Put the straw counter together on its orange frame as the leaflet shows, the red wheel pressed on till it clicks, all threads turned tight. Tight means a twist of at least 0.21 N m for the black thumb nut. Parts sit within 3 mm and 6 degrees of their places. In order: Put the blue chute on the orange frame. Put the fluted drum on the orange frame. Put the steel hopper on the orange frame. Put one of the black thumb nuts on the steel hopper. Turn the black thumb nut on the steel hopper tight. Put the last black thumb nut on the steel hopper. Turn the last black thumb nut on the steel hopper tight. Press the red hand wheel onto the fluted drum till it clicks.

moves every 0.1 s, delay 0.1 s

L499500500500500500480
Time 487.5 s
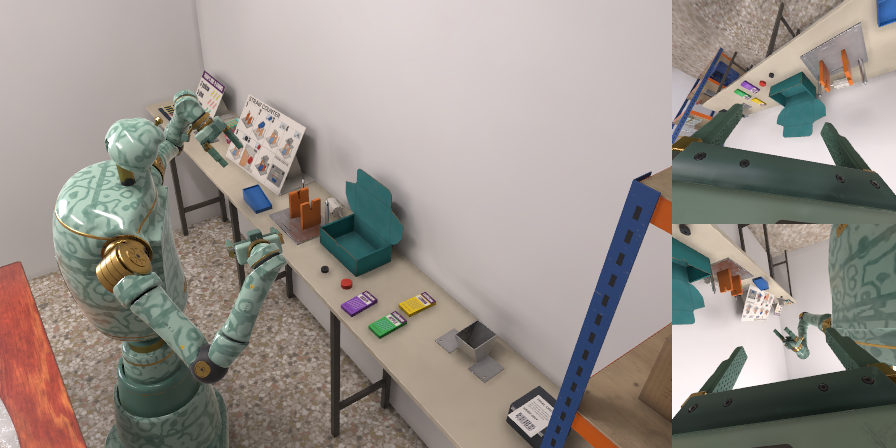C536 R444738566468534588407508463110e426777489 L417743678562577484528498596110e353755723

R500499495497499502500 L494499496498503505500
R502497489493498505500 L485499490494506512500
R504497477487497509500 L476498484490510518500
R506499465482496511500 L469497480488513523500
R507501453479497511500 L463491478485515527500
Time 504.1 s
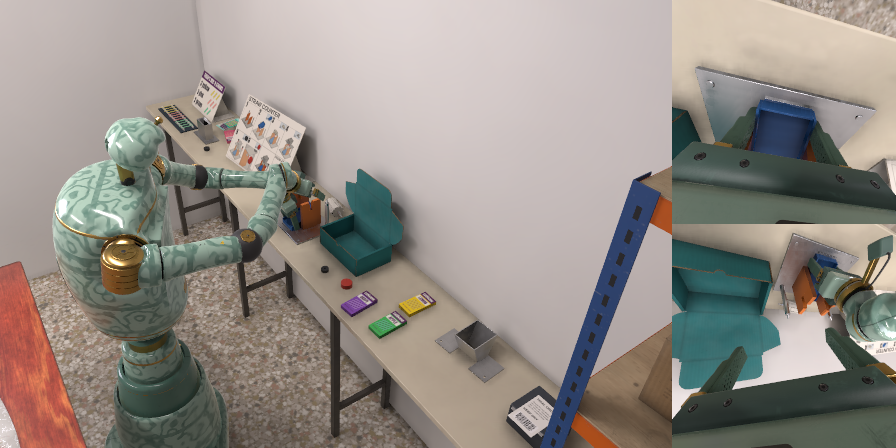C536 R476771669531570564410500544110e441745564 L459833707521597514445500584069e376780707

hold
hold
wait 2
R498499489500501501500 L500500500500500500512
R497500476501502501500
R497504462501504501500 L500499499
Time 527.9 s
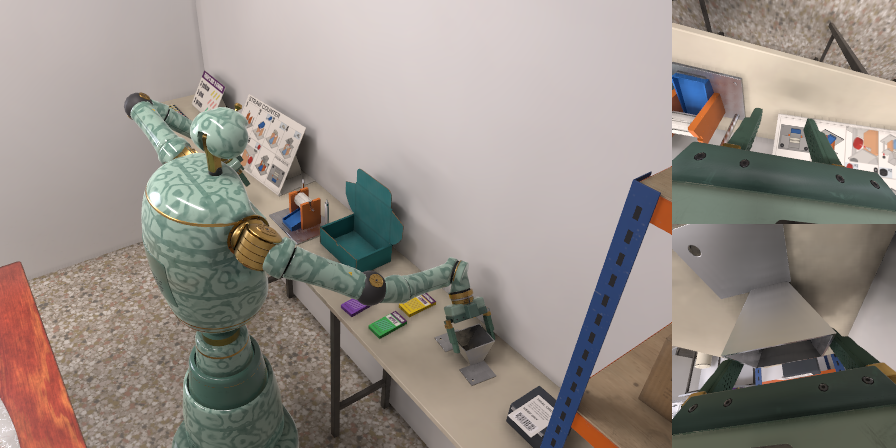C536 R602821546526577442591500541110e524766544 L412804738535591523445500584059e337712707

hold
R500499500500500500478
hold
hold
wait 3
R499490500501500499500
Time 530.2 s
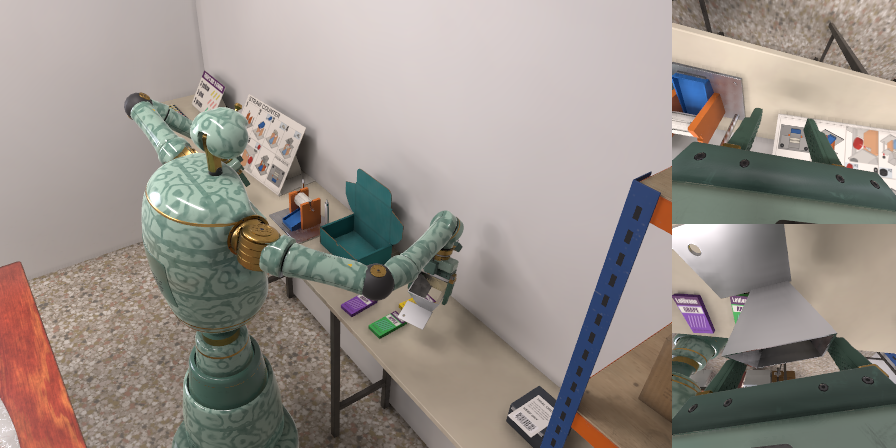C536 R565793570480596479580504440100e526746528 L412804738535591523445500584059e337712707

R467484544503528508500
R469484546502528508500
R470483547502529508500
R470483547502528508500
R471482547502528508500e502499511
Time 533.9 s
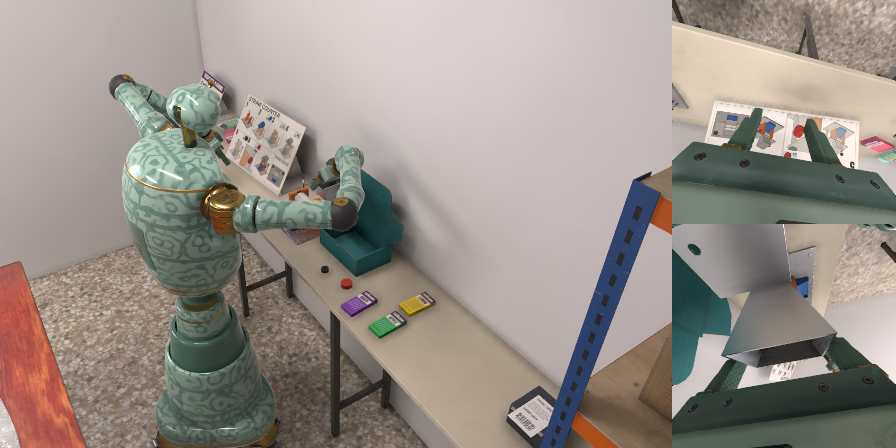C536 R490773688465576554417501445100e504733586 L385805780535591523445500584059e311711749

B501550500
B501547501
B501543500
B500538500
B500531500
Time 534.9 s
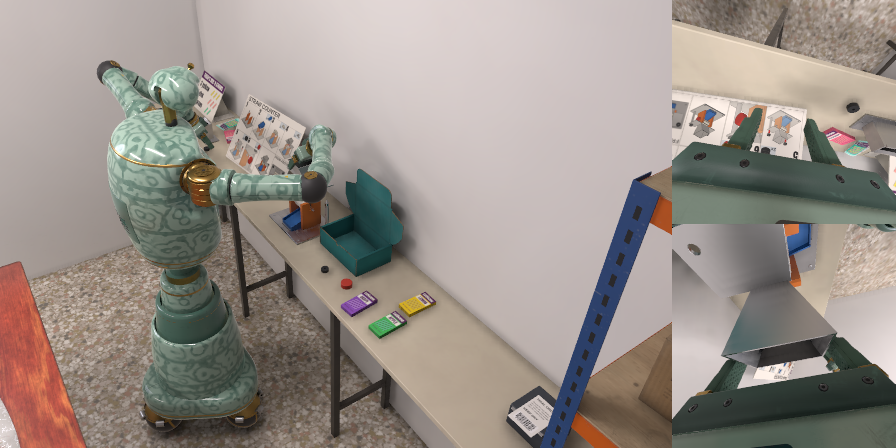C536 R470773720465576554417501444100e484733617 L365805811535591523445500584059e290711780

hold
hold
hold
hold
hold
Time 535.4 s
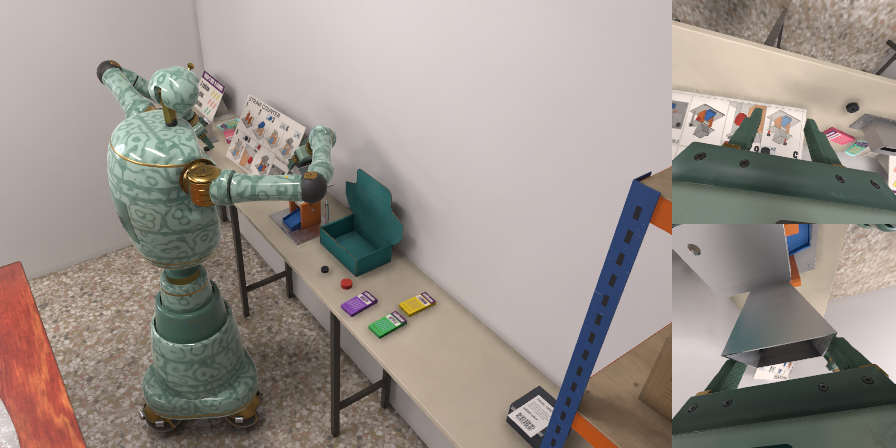C536 R470773720465576554417501444100e483733617 L365805811535591523445500584059e290711780

R499504498502498500500 L503493497500501495500
R498510498503497501500 L509488494500502489500
R497519498 L526489490502506484500
R496525498499501500500 L543495485503510481500
R497525500498502499500 L553500481504513481500
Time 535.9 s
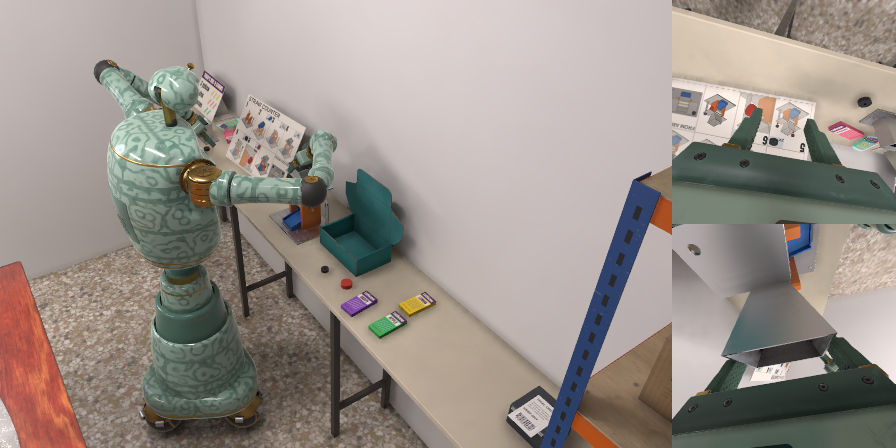C536 R469777719462574555418501442100e483737616 L370801809548585523449506586059e289711778

R498518501498503499500 L555501478505516482500
R499509500 L553499472505518482500
L550496466506520483500
L547491461506522483500
L544487458505523483500
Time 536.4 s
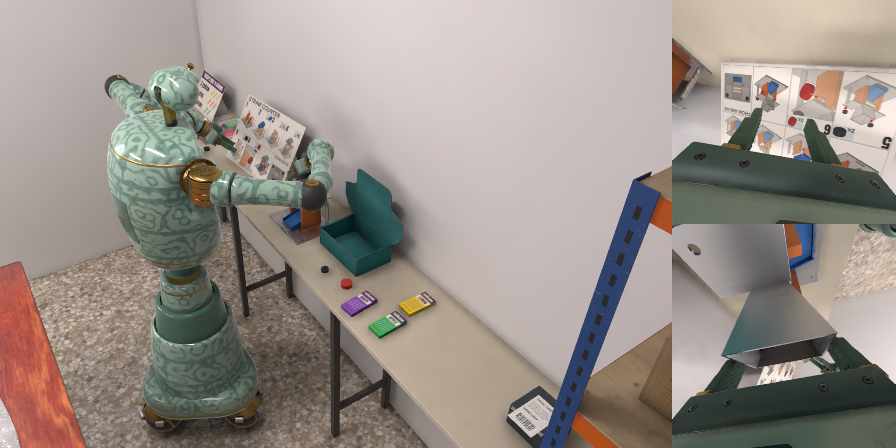C536 R468785719465576554416501445100e483740616 L398801796577563510479511597059e293730787

L541485457504522484500
R499499499 L539484456503521485500
L538485459502520485500
L536487463501518485500
L530491473501514487500e523532505
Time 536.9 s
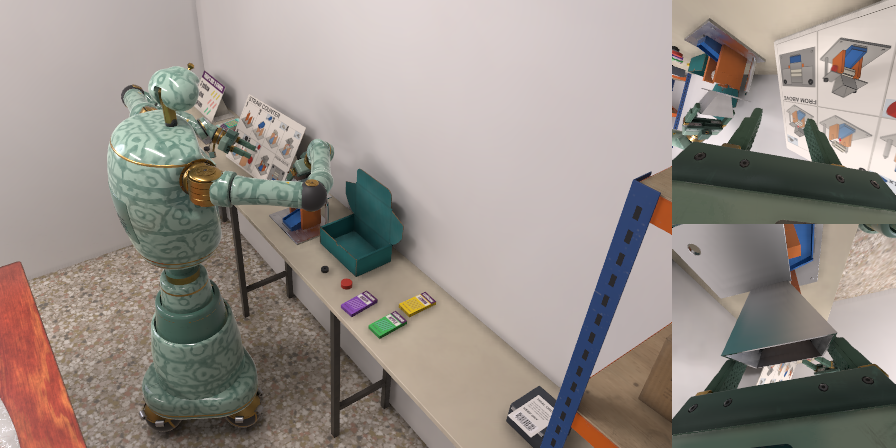C536 R468785719465576554417501445100e483740616 L419794774590540480520504598059e305742794

L522496483500510490500e517530501
L513499491500505494500e510519500
L505499496500502497500
L500499500500500499500
L499500500
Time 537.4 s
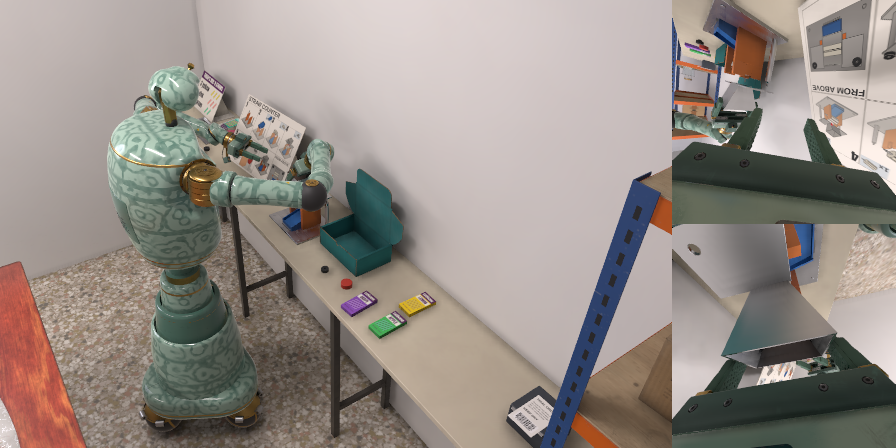C536 R468785719465576554417501445100e483740616 L429792766590526466535500594059e312753795

hold
hold
R499503498499499500500
R499507497499498500500
R499507498
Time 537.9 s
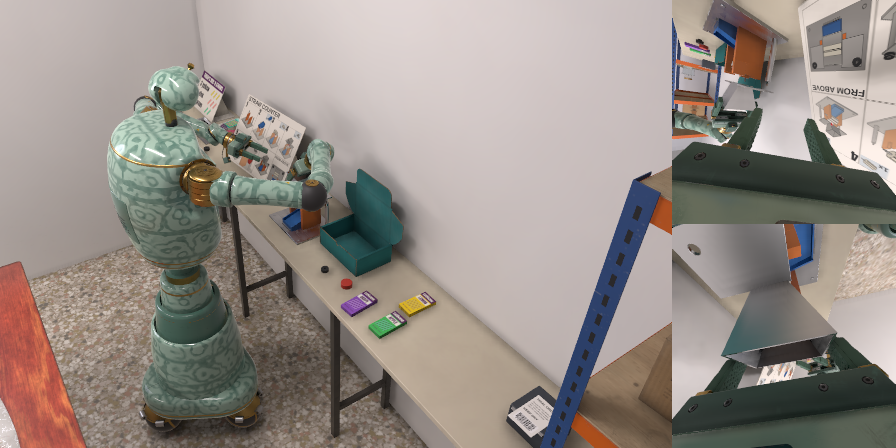C536 R468786719465576554417501445100e483740616 L429792766591526467535500594059e312753795

R499504499
R499503499499500500500
R499504499
R500505500
R500505499
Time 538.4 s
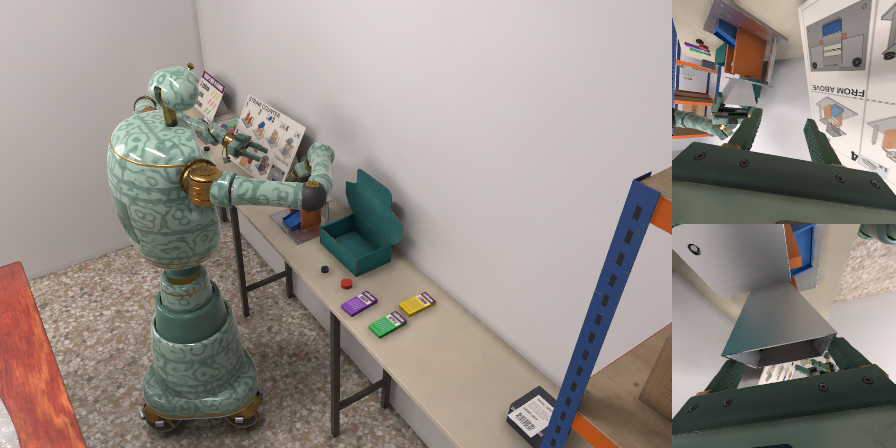C536 R468789719464577553417500444100e483741617 L429792766591526467535500594059e312753795

R500504499
R500504499
hold
hold
hold
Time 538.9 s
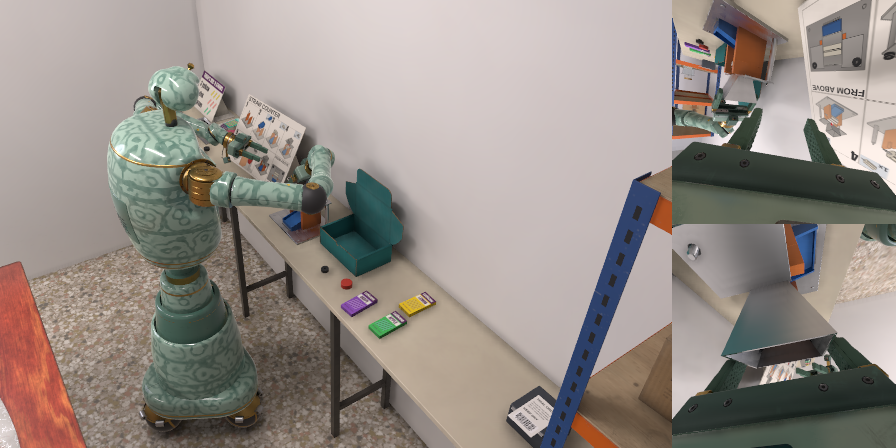C536 R468791719464577553418500443100e483743617 L429792766591526467535500594059e312753795

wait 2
R499500499500500500510 L498498502492497500488
R500499499 L496497504484494501500
L494496505479492501500
R500498499 L493495507477491501500
R502495497 L492495512474489501500
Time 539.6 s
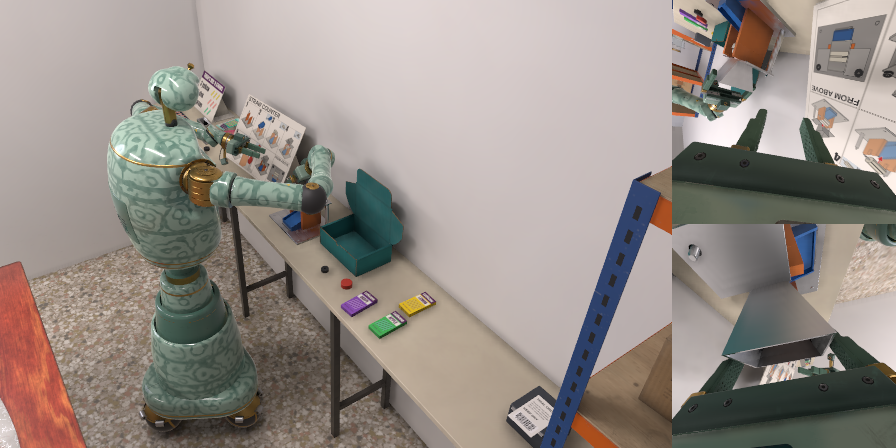C536 R468791718464577553417500444110e483743617 L427791767593520469526522594047e309756793

R504490493 L491493516471486500500
R507483489 L490493519470485500500
R509479485501499499500 L488493523471484500500
R509479484504492496500 L486493527472483500500
R508482485507484492500 L484494531472482500500
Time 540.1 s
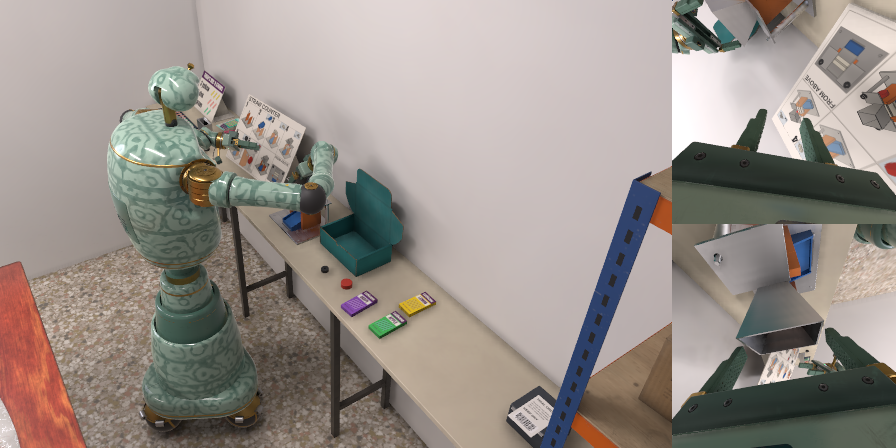C536 R471784713464577553418501442110e483740612 L422788777599509487504567574047e299763785

R506486486510477489500 L483495534472481500500
R504490486511474487500 L481496537472480499500
R502495485512472487500 L478497539473480499500
R502498483511471488500 L476498541473479498500e490531463
R501500482510471488500 L473500542473479498500e495536460
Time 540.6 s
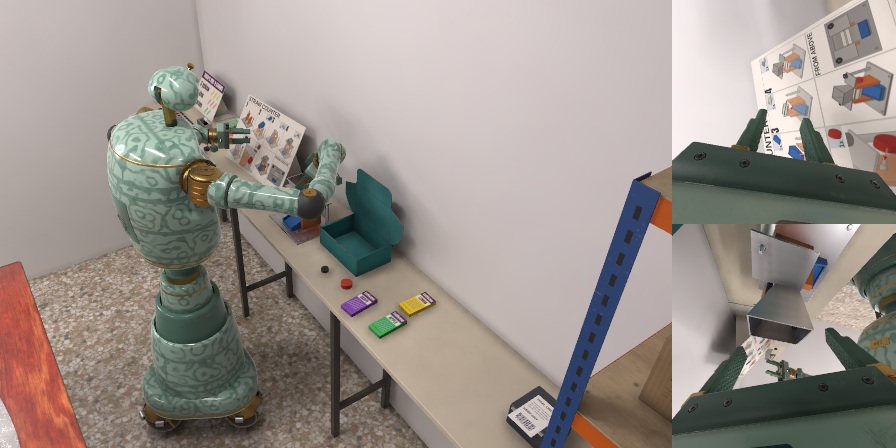C536 R474779706457575550453529416110e482741607 L412786796598510517485594531047e289772771

R500503480510471488500 L471503542474479497500e501535462
R500506478510471489500 L468506542474479497500
R500507476509470489500 L467508542474478497500
R499510475508470489500 L465511541474478497500
R499511474508470490500 L464513540474478496500e513521483
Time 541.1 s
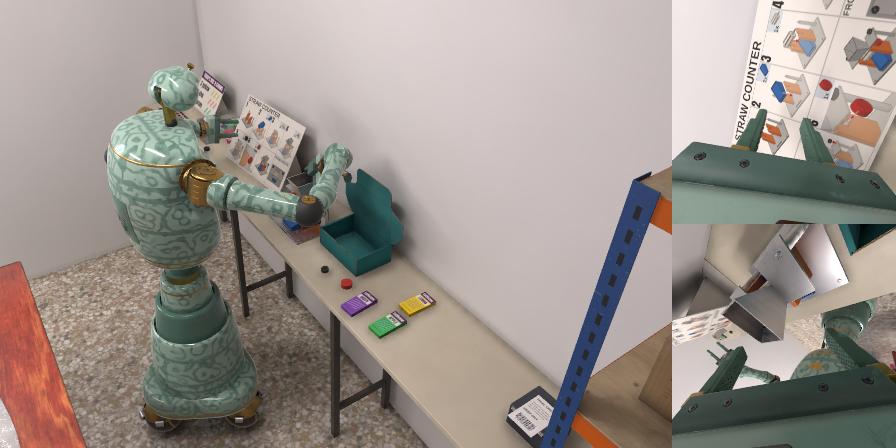C536 R474781694448576538509549413110e481745604 L396788818587521545488597480047e288787755

R499513473508469490500 L463516536474479496500e512516488
R500513472508469490500 L464517533474479496500
R501515470507469490500 L464518531473479496500
R501515470507469490500 L464518528473479497500
R501515470506469490500 L466518525473479498500
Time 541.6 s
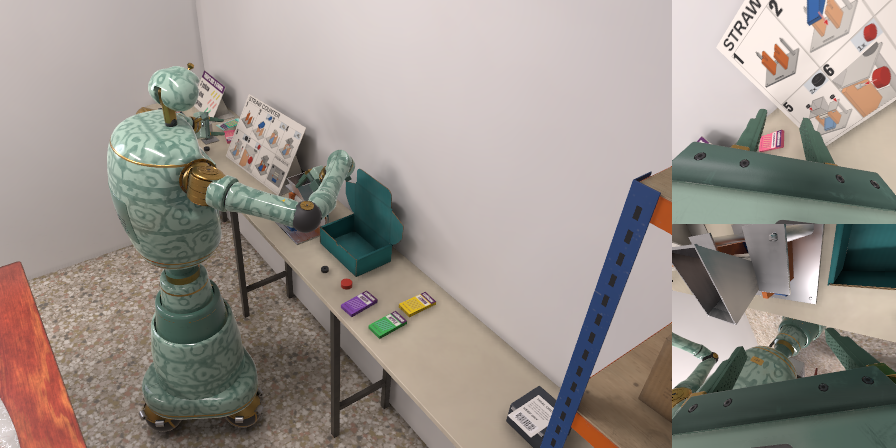C536 R475788680446582520560554441110e479748600 L377797836568541560510577437047e292793750

R502514471506471491500 L470517521475480499500e505497514
R501509482503482495500 L482510513484487500500
R500503493501493498500 L494504505
R500500499
hold
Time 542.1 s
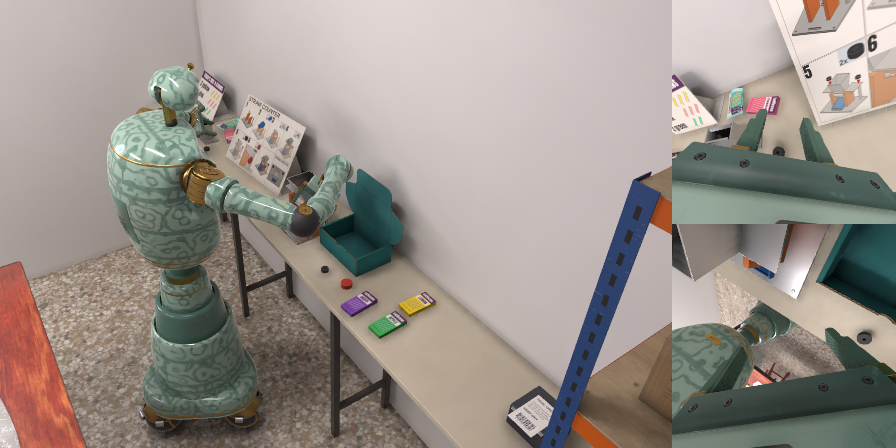C536 R476793671449586509580551469110e478749597 L366802843555558560527556422047e294791755

hold
hold
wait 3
R501506488502488496500 L490505507490491500500
R503512476505475492500 L480511513480482500500
R505515471506469491500 L477513515476477501500
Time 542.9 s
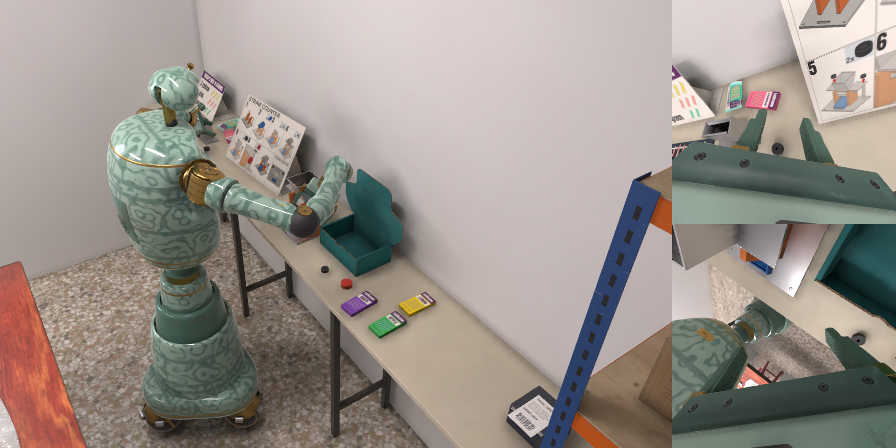C536 R476795667452588505585548479110e478750596 L364804845550563559534549420047e294791756

R506514472506468491500 L479512514476476501500
R507514473506469492500 L482511513477475502500
R508513475506469492500 L485510511478475502500e509481530
R508512477505469492500 L487508509480474502500e511480529
R509512478505468492500 L489508508480473502500e511478528
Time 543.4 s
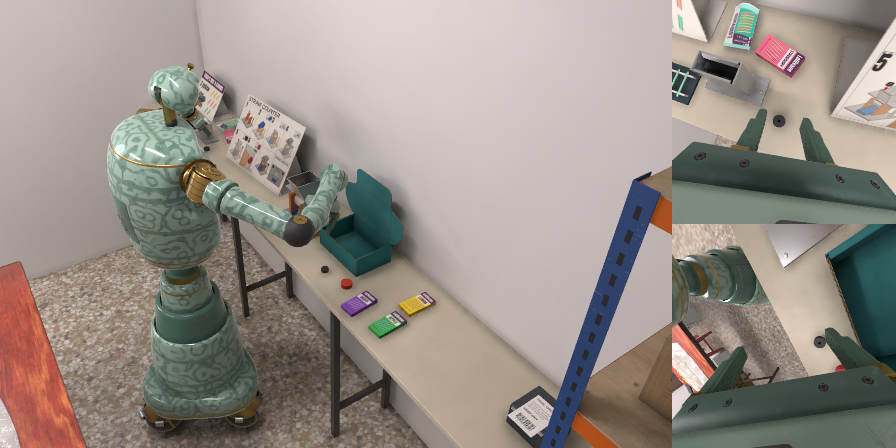C536 R480802654466594493587534535110e474752589 L354810852525586545568518429047e297782771

R510511480505468492500 L491507506481472501500
R510511482506468493500 L493507505482471501500
R510510485506468493500 L495507504484471501500
R510510487505468494500 L496508503485471500500
R510510489505468494500 L497509501486470499500e520491515
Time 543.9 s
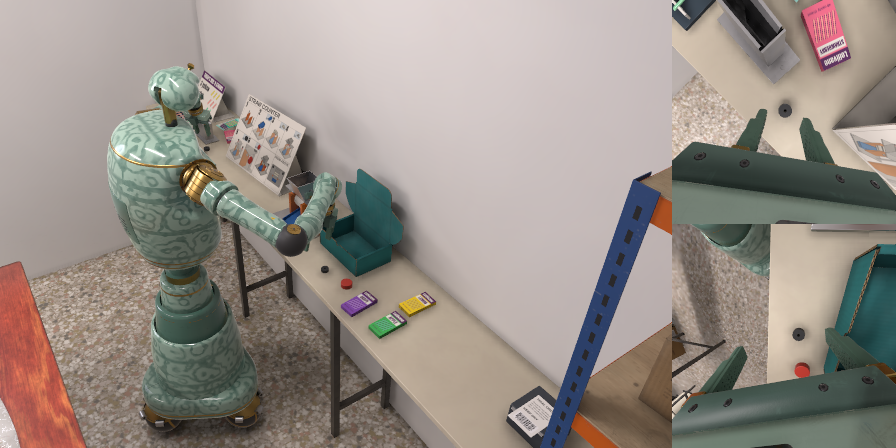C536 R485808645485598489556518581110e470755582 L350814855504597523595503469047e303770784

R510510491505467495500 L498509501487470499500
R509510493505467495500 L500509500489473499500
R508511495505467496500e491509492 L500508499491476499500
R507512497504467497500 L500507499493479499500
R506512498504468498500 L500506499494482499500
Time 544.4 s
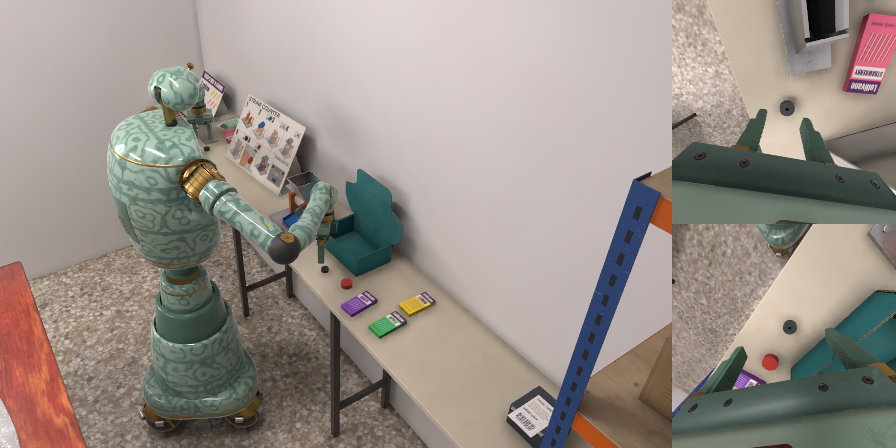C536 R490814641498600493502507600110e465758577 L349819855499600504598500518047e313767790

R505512499504470499500 L500504499497490499500
R503512499504472500500
R502511500503477501500 L500500500500500500500
R501508500502483501500
R500505500501490500500
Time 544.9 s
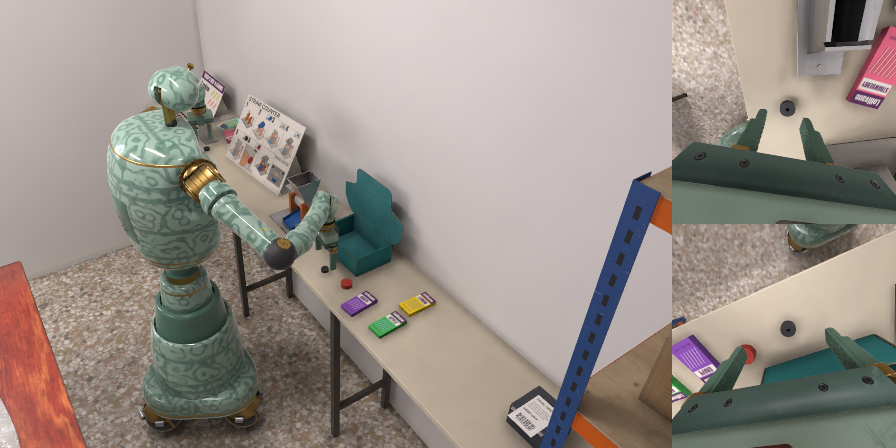C536 R492820641500600499455501589110e462762575 L349821855500600500595500530047e315767791

hold
hold
R500499500
hold
hold
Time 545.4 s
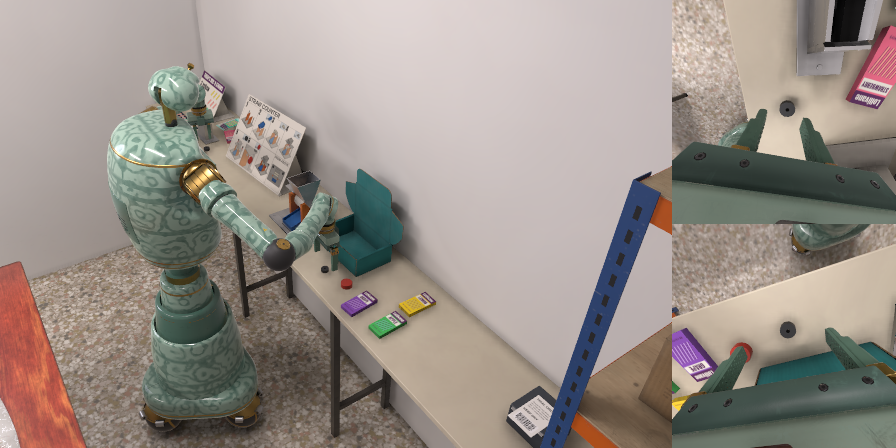C536 R492821641500600500450500587110e461762575 L349821855500600500595500530047e316767791

hold
hold
hold
L499499500
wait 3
R500500500500500500460
R500500500500500500460
R500500500500500500460
R499499500500500500477
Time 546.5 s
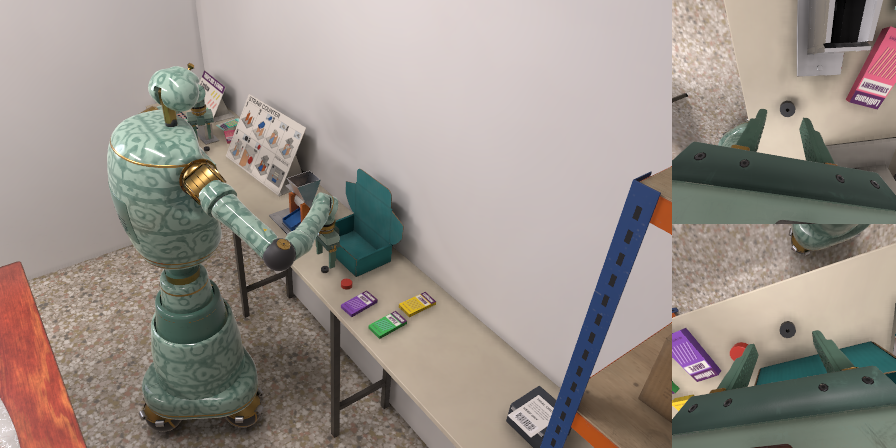C536 R492821641500600500450500587070e462762575 L349821855500600500595500530047e315767791

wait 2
R500500499
hold
R499502501500502500500
R497506503500504500500
R496515503500505500500
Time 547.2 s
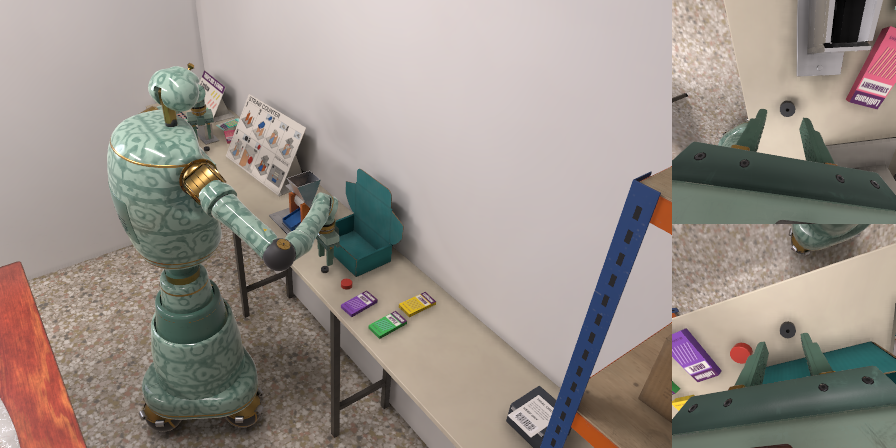C536 R492821641500600500451500587047e462762575 L349821855500600500595500530047e315767791

R498526502
R499530500
R499526500
R499517500
R500507500
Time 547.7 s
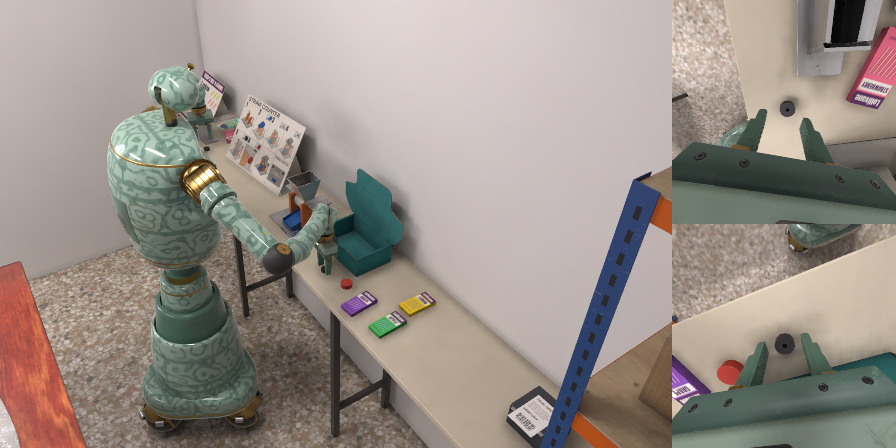C536 R491833642500600500455500589047e460768577 L349821855500600500595500530047e316767791

hold
hold
R500500499500501500468
hold
R499500500500500500500
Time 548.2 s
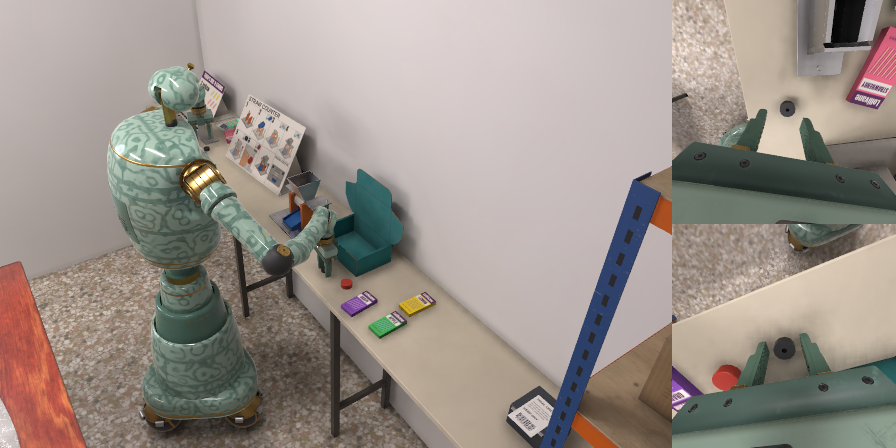C536 R491835642500600500455500590029e460769577 L349821855500600500595500530047e315767791

hold
hold
hold
R500490500
R500480501500501500500
R499471506501505500500
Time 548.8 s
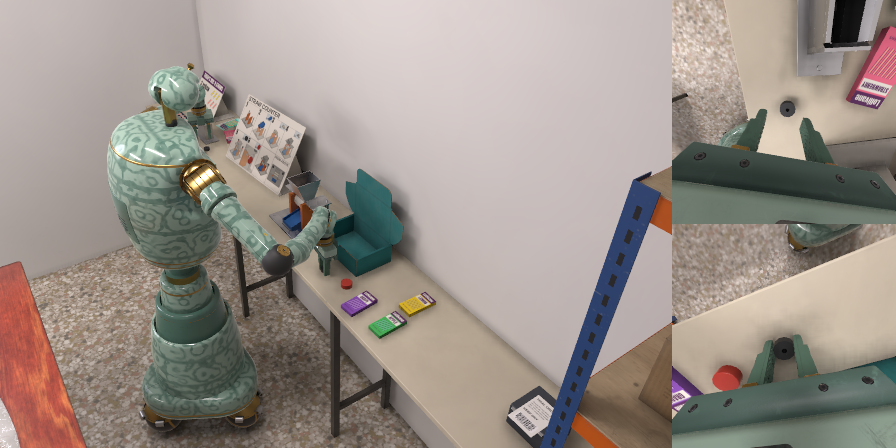C536 R491834642500600500455500589026e460768577 L349821855500600500595500530047e315767791

R498466514502508501500
R498463525502511501500
R497464534501513501500
R498466541500514501500
R498468544500513501500
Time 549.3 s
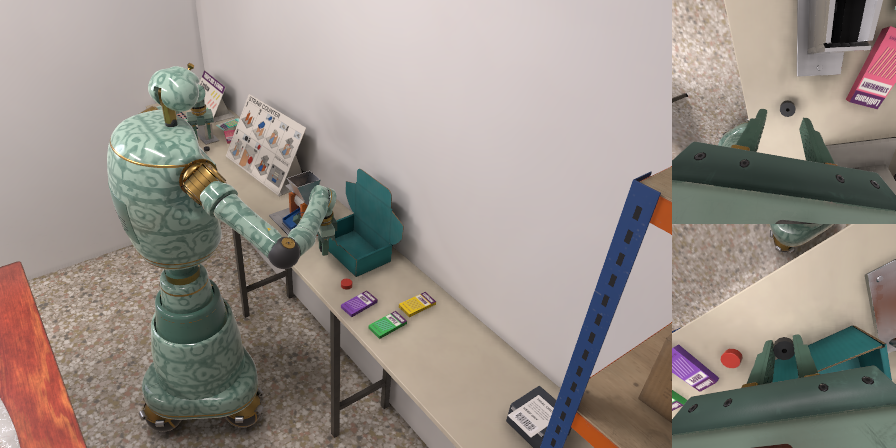C536 R490816652500600502470498595026e466765582 L349821855500600500595500530047e315767791

R499470545500513501500
R500472546500513500500
R501474547500514500500
R502475547500514500500
R502476548500514500500
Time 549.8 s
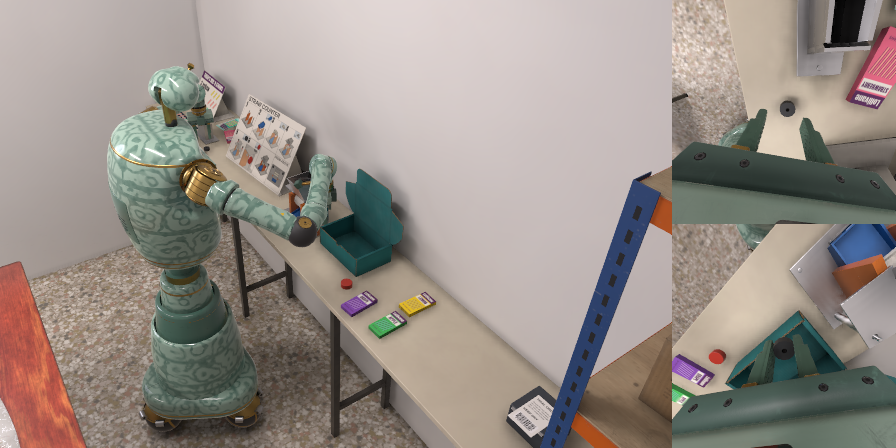C536 R490801675500600501493499600026e477761604 L349821855500600500595500530047e316767791

R502478548500515500500
R503483547500517500500
R503489544499517499500
R502499531499515499500
R501507517500512499500
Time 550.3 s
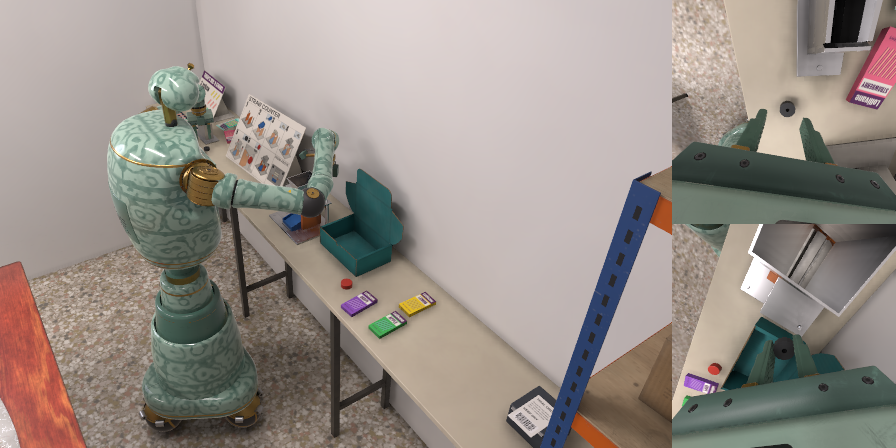C536 R491791699500600499521501598026e482752629 L349821855500600500595500530047e315767791

R501508505501507499500
hold
hold
hold
hold
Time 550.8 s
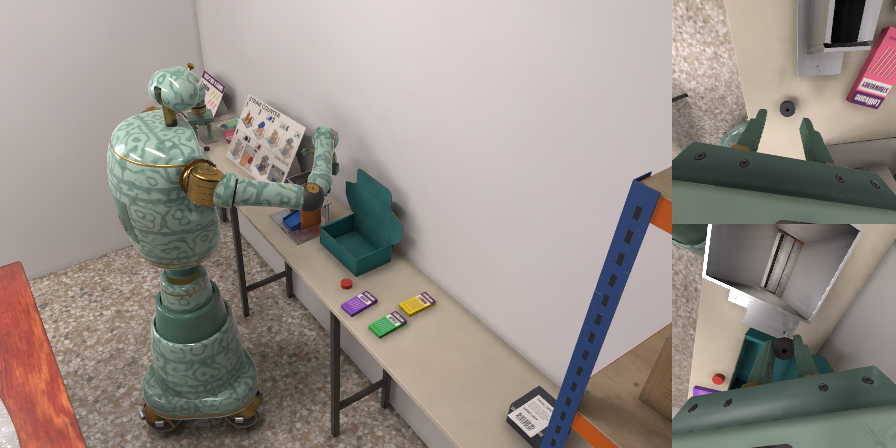C536 R491793704501600499532501595026e481753633 L349821855500600500595500530047e316767791

hold
R500506500e498508501
R500512500501501500500
R500514500
R500513500
R500511500
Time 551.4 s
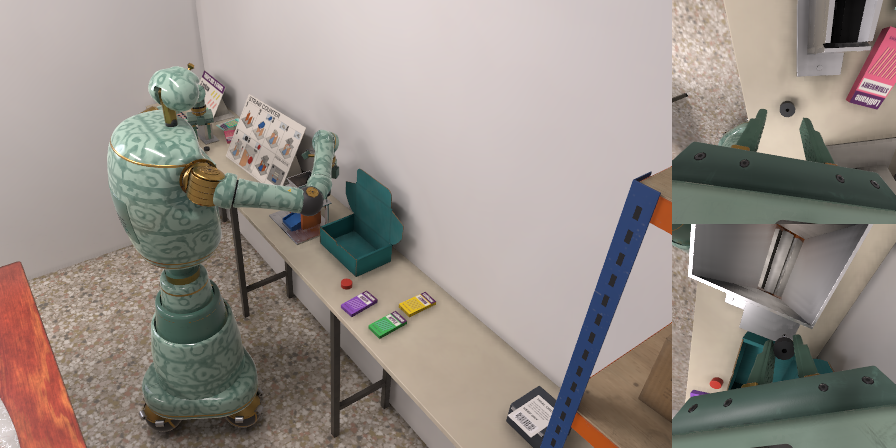C536 R492797704501600500533500594026e480757633 L349821855500600500595500530047e315767791

R500509500
R500506500
R500506499
R499505499
R499504499
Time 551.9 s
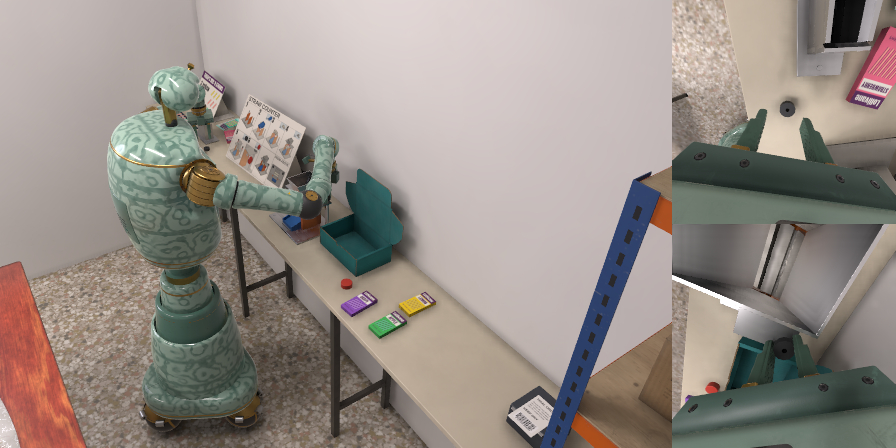C536 R492802704501600500533500594026e479760633 L349821855500600500595500530047e315767791

hold
hold
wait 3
R500503500500522500500
R500503500500544500500
R499503500500554501500
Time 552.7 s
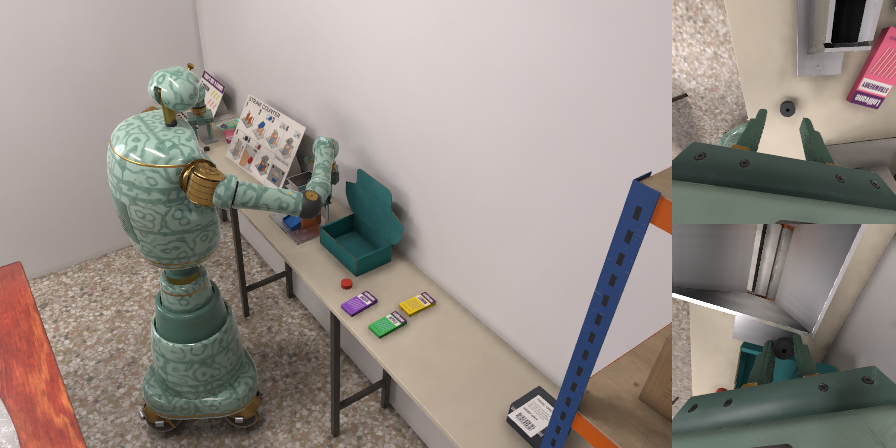C536 R492802704501600500551499586026e479759633 L349821855500600500595500530047e316767791

R499502499500554501500
R499502499500555501500e502494498
R499502499500555500500
R499502499500555500500
R499502500501555501500
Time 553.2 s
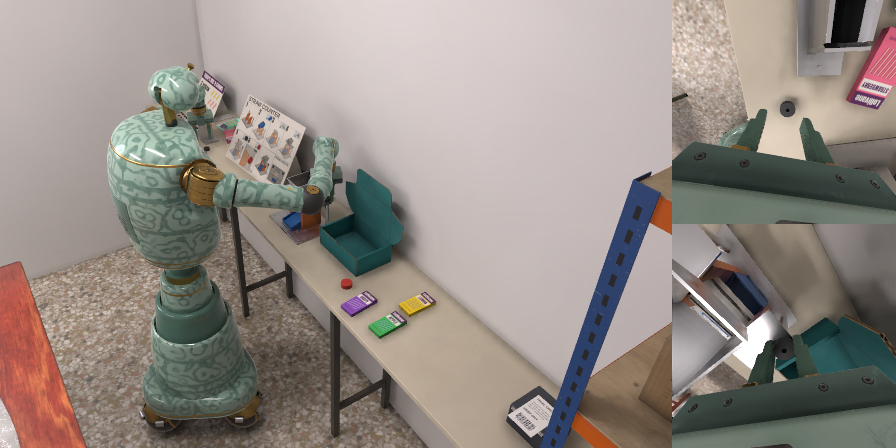C536 R492802704501600500600499507026e481754632 L349821855500600500595500530047e315767791

R498502500501556501500
R498502500500555501500
R498502500500555501500
R498502500501555501500
R498502500501555501500
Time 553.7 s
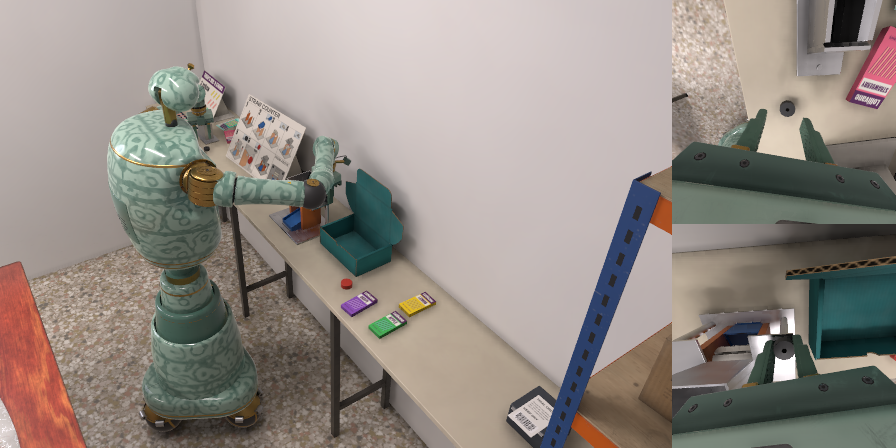C536 R492803704502600500561499420025e482748631 L349821855500600500595500530047e316767791

R497501500501555501500
R497501501501555501500
R497501501502551501500
R497501501502533501500
R497501501501514501500
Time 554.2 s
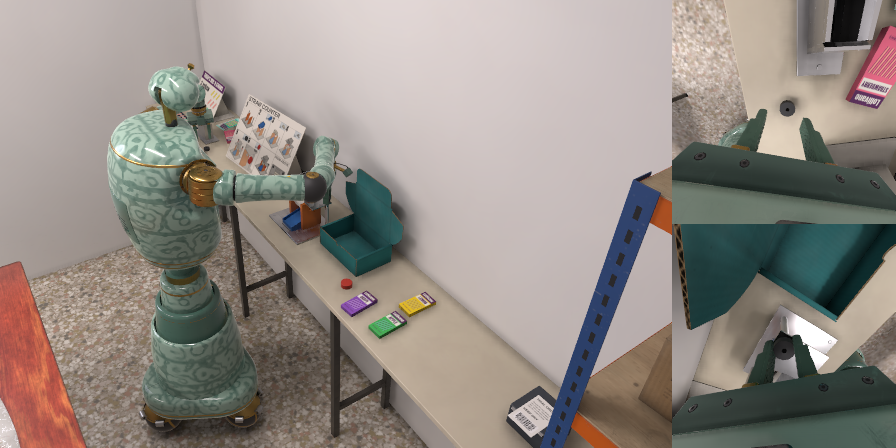C536 R492803704501600499473500404025e483742632 L349821855500600500595500530047e316767791

hold
hold
R497501502501500501512
hold
R499501501
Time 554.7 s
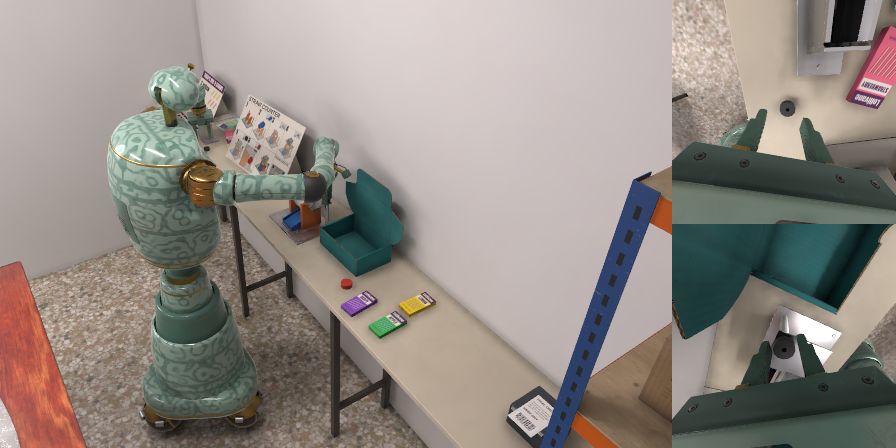C536 R492803704501600500467500405037e483742632 L349821855500600500595500530047e315767791

hold
R500500499500497500500
R500500499500478500500
R499500500500458499500
R500500499500448499500e498514499
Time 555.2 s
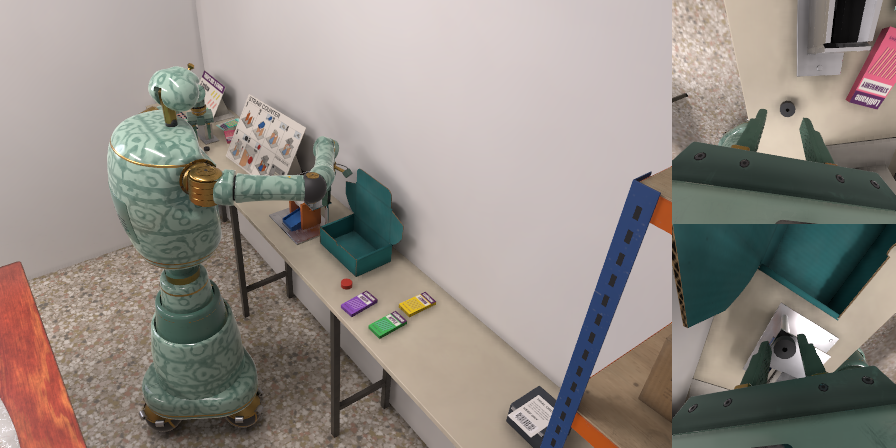C536 R492803704500600500487500401037e483743632 L349821855500600500595500530047e315767791

R500499499500446500500
R500500499500446500500
R500500500500446499500
R499500500500445499500
R499499499500446499500
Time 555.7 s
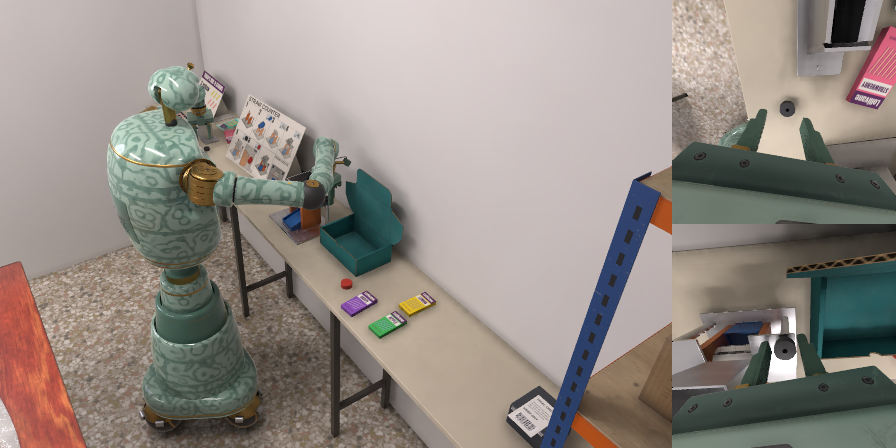C536 R492803704501600501575500434037e482749631 L349821855500600500595500530047e316767791

R500500499499446500500
R500500499499446499500
R499500500500446499500e497514502
R500500500500446500500
R500500499500445500500
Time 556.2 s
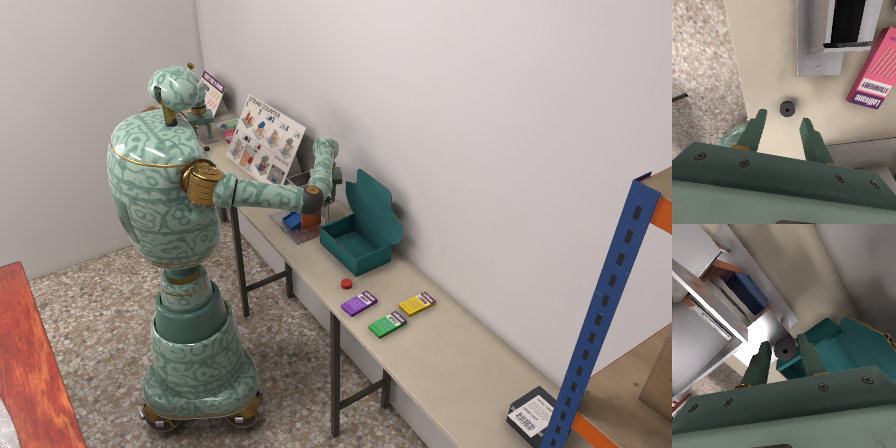C536 R492803704501600501597499526037e481754632 L349821855500600500595500530047e316767791

R500500499500446499500
R499500499500446499500
R499500500500449500500
R500500500500467500500
hold
